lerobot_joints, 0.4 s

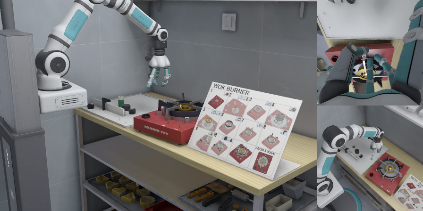R joints -3 29 96 1 54 48, 623 33 187, 1 1 -100, 71 -71 0, 21, tips 0 -18 146, 113 -36 129, 11 15 147, -11 15 147, -109 -36 132. Torso joints 688. Base. Camera -443 -1584 626, 53 80 -28, 84 -55 -1
{"j1.pos": -3.0, "j2.pos": 29.4, "j3.pos": 96.2, "j4.pos": 0.7, "j5.pos": 53.7, "j6.pos": 47.6, "grip.pos": 14, "thumb_x.pos": 0.0, "thumb_y.pos": -18.5, "thumb_z.pos": 146.1, "index_x.pos": 112.8, "index_y.pos": -36.2, "index_z.pos": 129.4, "middle_x.pos": 11.3, "middle_y.pos": 15.1, "middle_z.pos": 147.1, "ring_x.pos": -11.2, "ring_y.pos": 15.0, "ring_z.pos": 147.0, "little_x.pos": -109.4, "little_y.pos": -35.5, "little_z.pos": 132.4, "t1.pos": 687.6, "forward.pos": 0.0, "left.pos": 0.0, "turn_left.pos": 0.0}

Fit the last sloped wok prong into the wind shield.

{"j1.pos": -14.7, "j2.pos": 23.0, "j3.pos": 106.0, "j4.pos": 0.5, "j5.pos": 50.5, "j6.pos": 71.9, "grip.pos": 14, "thumb_x.pos": 0.0, "thumb_y.pos": -18.3, "thumb_z.pos": 146.1, "index_x.pos": 112.9, "index_y.pos": -36.1, "index_z.pos": 129.6, "middle_x.pos": 11.4, "middle_y.pos": 15.2, "middle_z.pos": 147.1, "ring_x.pos": -11.3, "ring_y.pos": 15.1, "ring_z.pos": 146.9, "little_x.pos": -112.3, "little_y.pos": -36.4, "little_z.pos": 129.3, "t1.pos": 687.6, "forward.pos": -0.1, "left.pos": -0.1, "turn_left.pos": 0.0}
